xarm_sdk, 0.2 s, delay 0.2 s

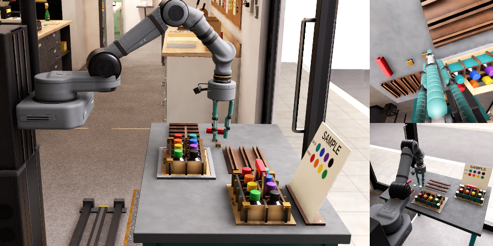R 615 126 56, -2 0 -100, 42 -91 -1, 36. Base. Camera 442 -1533 620, 3 95 -30, 100 -2 2
arm.set_servo_cartesian([614.7, 126.2, 56.2, -179.7, 1.2, 24.7])
arm.set_gripper_position(240)
base.move(0.0, 0.0, 0.0)

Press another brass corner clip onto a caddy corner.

arm.set_servo_cartesian([627.2, 143.4, 45.0, -180.1, 0.3, 24.5])
base.move(0.0, 0.1, 0.0)
